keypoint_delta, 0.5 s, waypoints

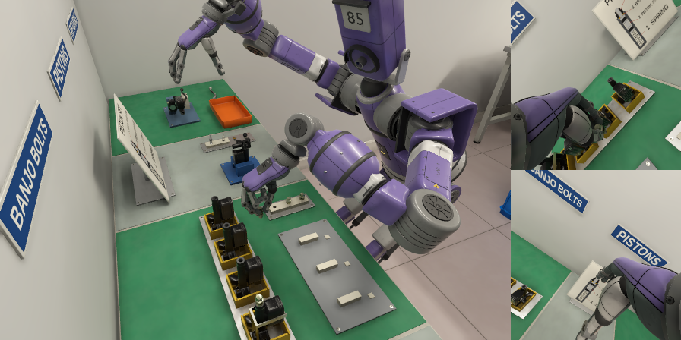R -159 309 844, 0 100 0, -94 0 -35, 96, tips 15 -12 123, 21 106 124, 4 106 125, -13 107 122. L -10 555 595, 2 99 -13, 98 0 18, 7, tips 14 -36 124, 24 -60 126, 6 -56 125, -10 -43 56. Base. Camera 1491, -2 59 80, 100 4 0

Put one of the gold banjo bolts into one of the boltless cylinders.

R500500500 L464466401503501511523501497t503486496i498510496m500505498r500501501 B500500500
